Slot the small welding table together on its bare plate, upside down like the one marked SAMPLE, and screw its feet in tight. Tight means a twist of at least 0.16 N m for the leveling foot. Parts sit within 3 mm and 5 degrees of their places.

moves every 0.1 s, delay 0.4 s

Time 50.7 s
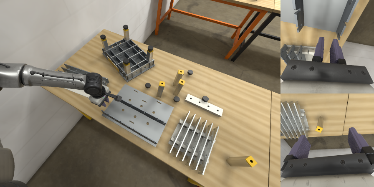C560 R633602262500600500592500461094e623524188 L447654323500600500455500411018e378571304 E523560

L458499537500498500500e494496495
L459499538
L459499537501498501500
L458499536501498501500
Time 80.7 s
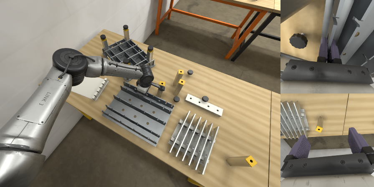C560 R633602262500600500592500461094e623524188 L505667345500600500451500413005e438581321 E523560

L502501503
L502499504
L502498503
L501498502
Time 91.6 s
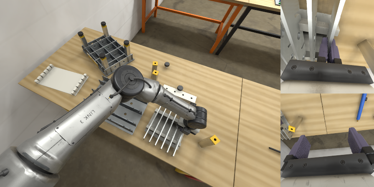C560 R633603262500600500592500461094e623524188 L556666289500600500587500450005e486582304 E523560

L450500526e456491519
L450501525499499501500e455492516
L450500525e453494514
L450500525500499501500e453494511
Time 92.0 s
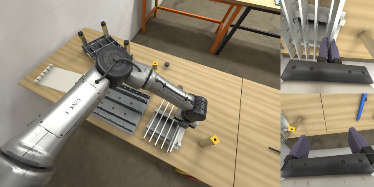C560 R633602262500600500592500461094e623524188 L547651294500600500587500451005e475569311 E523560

L451500526500499500500e453493508
L451501526e451496506
L450499526e452495503
L451500526500499501500
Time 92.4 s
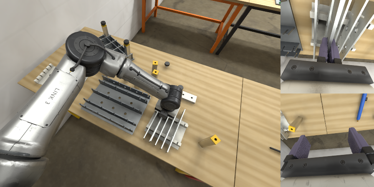C560 R633602262500600500592500461094e623524188 L526651305500600500587500451005e455565319 E523560

L451501525
L451499525500498500500
L450501525e449508492
L450501525
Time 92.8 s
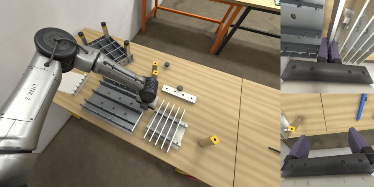C560 R633603262500600500592500461094e623524188 L504652316500600500588500452005e434564321 E523560

L450501525
L451500526499499501500
L451500526
L451500526500499500500e464507484
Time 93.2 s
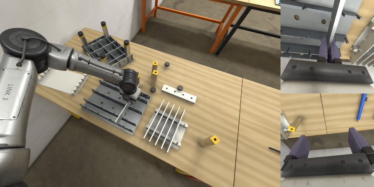C560 R633602262500600500592500461094e623524188 L483652327500600501589500453005e413565319 E523560

L451500525e465510483
L450500525500499500500e472506484
L451500526
L453499525500499501500
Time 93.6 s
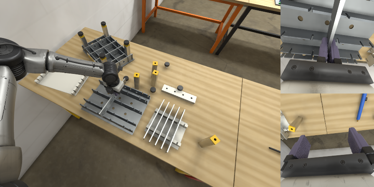C560 R633602262500600500592500461094e623524188 L462653338500600500589500454005e395567313 E523560

L460499520
L470500515500499500500
L484500509500499500500
hold
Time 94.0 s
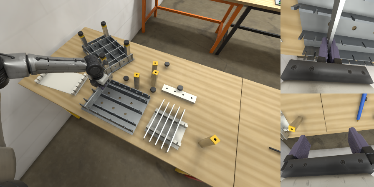C560 R633602262500600500592500461094e623524188 L440654349500600500589500455005e381569306 E523560

hold
hold
hold
hold
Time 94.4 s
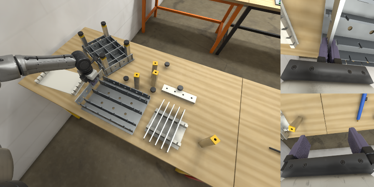C560 R633602262500600500592500461094e623524188 L427654355500600500590500456005e377570303 E523560

hold
L500498501
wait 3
L500502500
L500506500
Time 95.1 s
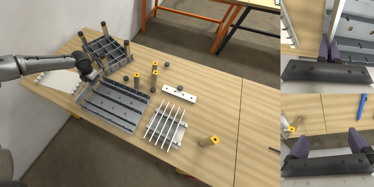C560 R633602262500600500592500461094e623524188 L427654355500600500590500456005e377570303 E523560

L499509500
L500510501e504501503
L500512500e506501504
L500513500
L500513500
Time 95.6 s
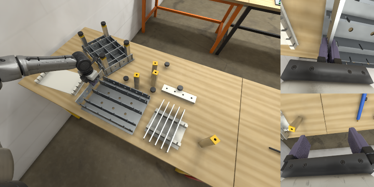C560 R633602262500600500592500461094e623524188 L427656355500600500590500456005e377571303 E523560

L500513500
L500512501
L500512501
L500510501
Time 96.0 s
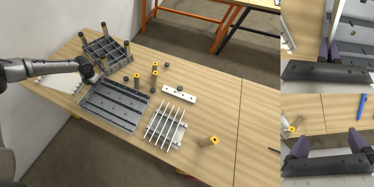C560 R633603262500600500592500461094e623524188 L427663355500600500590500456005e379573304 E523560

L500507501
L500504501
hold
hold
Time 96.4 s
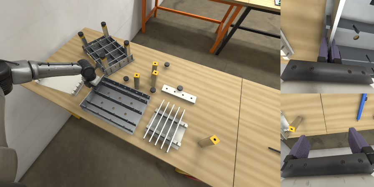C560 R633603262500600500592500461094e623524188 L427669355500600500590500456005e381576306 E523560

L500502501500500500514
L500502501500500500513
hold
hold
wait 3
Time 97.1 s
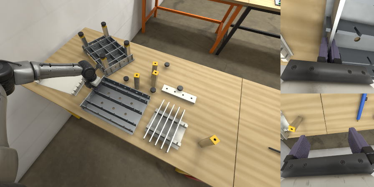C560 R633603262500600500592500461094e623524188 L427670355500600500590500456005e382577306 E523560

hold
hold
L500483500
L502466499
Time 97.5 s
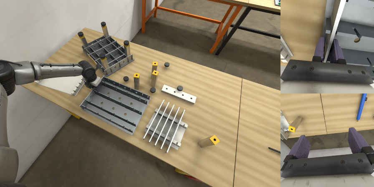C560 R633603262500600500592500461094e623524188 L427671356500600500590500456018e382577306 E523560

L509459496
L520463490e496482499
L534477483500501500500e507486504
L544492477e516495511
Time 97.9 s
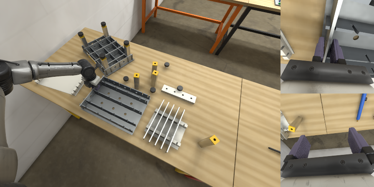C560 R633603262500600500592500461094e623524188 L427666356500600500590500456018e381576306 E523560

L549499475e522498514
L549501475e525499515
L548501476500501500500e527500515
L548500475e530499515
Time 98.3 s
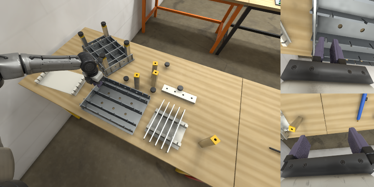C560 R633602262500600500592500461094e623524188 L438652350500600500589500455018e380569305 E523560

L549500475e533500515
L549500476500501500500e536502515
L548500476e538502513
L548500476e540501512
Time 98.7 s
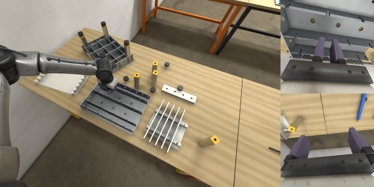C560 R633602262500600500592500461094e623524188 L459653339500600500589501455018e390568311 E523560

L548501475500501499500e542503510
L548500475e543502509
L548500475
L549500476500501500500
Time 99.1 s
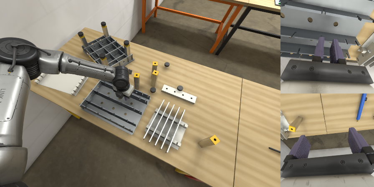C560 R633603262500600500592500461094e623524188 L480653329499600500589501454018e406569317 E523560

L548501476
L548500476e549505498
L548500476500501500500e547502496
L548500476e548504493
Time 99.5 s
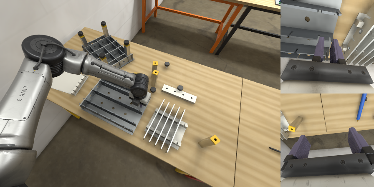C560 R633602262500600500592500461094e623524188 L500652318500600500588500453018e425570321 E523560

L547500475e547506490
L548499475500501499500e547507487
L549501476e545508485
L547501476e545508482
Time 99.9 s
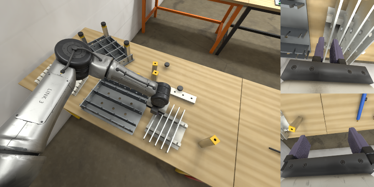C560 R633602262500600500592500461094e623523188 L521653308499600500588501452018e446572320 E523560

L538500479500501500500e537506483
L529499485e528503486
L515501493
hold
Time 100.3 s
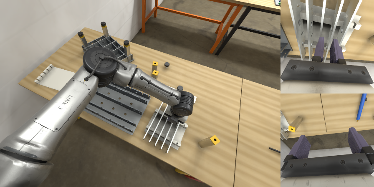C560 R633602262500600500592500461094e623523188 L542653297500600500587500451018e466575315 E523560

hold
hold
hold
hold
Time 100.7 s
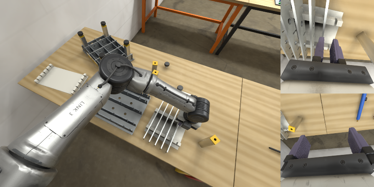C560 R633602262500600500592500461094e622524188 L552653292499600500587501450018e478577309 E523560

L500500500
hold
L500501500
L495511503
L491522505
L492525504
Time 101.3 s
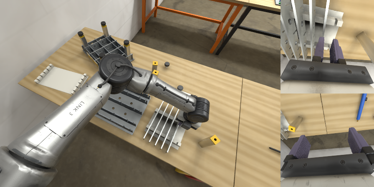C560 R633602262500600500592500461094e623524188 L552653292500600500587500450018e478577309 E523560

L497523502
L500518500
L501514500
L500510500
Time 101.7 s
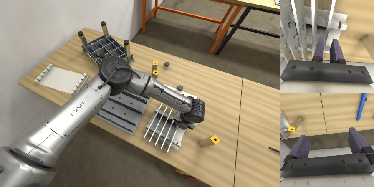C560 R633602262500600500592500461094e623524188 L550659293500600500587500450018e477580310 E523560

L500507500
hold
L500501500
L500500500500500500482
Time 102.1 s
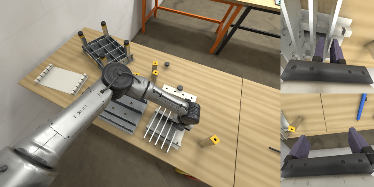C560 R633602262500600500592500461094e623524188 L550666293500600500587500450018e477585309 E523560

hold
hold
hold
hold
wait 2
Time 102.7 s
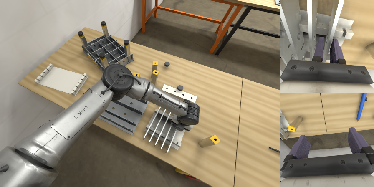C560 R633602262500600500592500461094e623524188 L550667293500600500587500450018e477587308 E523560

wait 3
L500483500e499487503
L498467501e494477507
L490458507e484472512
L478461513e473473516
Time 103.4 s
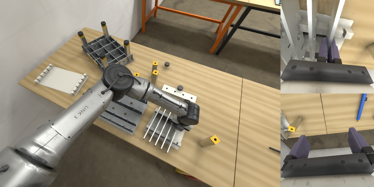C560 R633602262500600500592500461094e623524188 L550667293500600500587500450005e477587308 E523560

L465475518499499500500e465480517
L456492522e457488517
L452500524e454492515
L451501525500499501500e454496512
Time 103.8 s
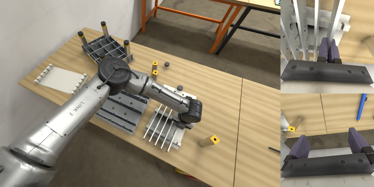C560 R633602262500600500592500461094e623524188 L548657294500600501587500450005e474579311 E523560

L453498525e455495509
L454500525e453494507
L453501524499499500500e454496504
L451500523e454494502
